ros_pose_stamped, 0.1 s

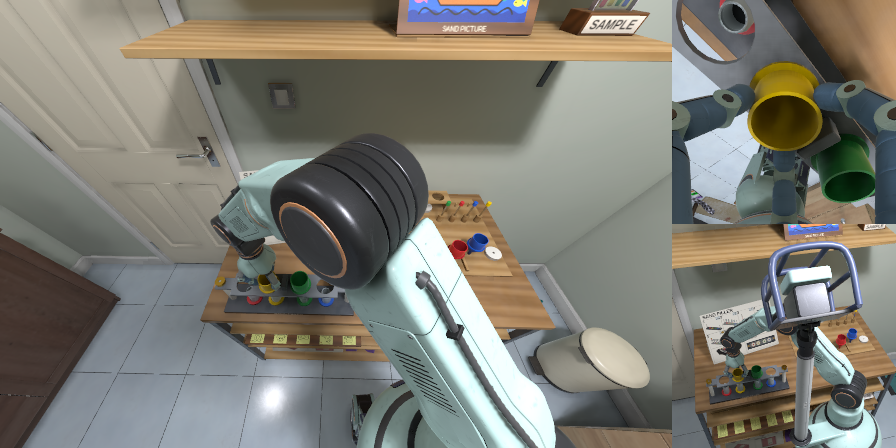R 347 414 163, 1 0 -100, 33 -95 1, 48, tips 0 -32 146, 28 16 146, -28 17 146. Base. Head 0 50. Camera 45 210 768, 64 0 -76, 0 -100 0
pose: {position: {x: 0.3466, y: 0.4135, z: 0.1628}, orientation: {x: 0.986, y: 0.165, z: 0.002, w: 0.002}}
gripper: {position: 0.0483}
thumb: {thumb_x: 0.0000, thumb_y: -0.0316, thumb_z: 0.1464}
index: {index_x: 0.0281, index_y: 0.0157, index_z: 0.1463}
middle: {middle_x: -0.0282, middle_y: 0.0166, middle_z: 0.1463}
base: {forward: 0.0000, left: 0.0000, turn_left: 0.000}
head: {pan: 0.000, tilt: 0.871}

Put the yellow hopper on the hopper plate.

pose: {position: {x: 0.3466, y: 0.4135, z: 0.1630}, orientation: {x: 0.986, y: 0.165, z: 0.002, w: 0.002}}
gripper: {position: 0.0539}
thumb: {thumb_x: 0.0000, thumb_y: -0.0356, thumb_z: 0.1464}
index: {index_x: 0.0311, index_y: 0.0182, index_z: 0.1463}
middle: {middle_x: -0.0317, middle_y: 0.0180, middle_z: 0.1463}
head: {pan: -0.003, tilt: 0.870}
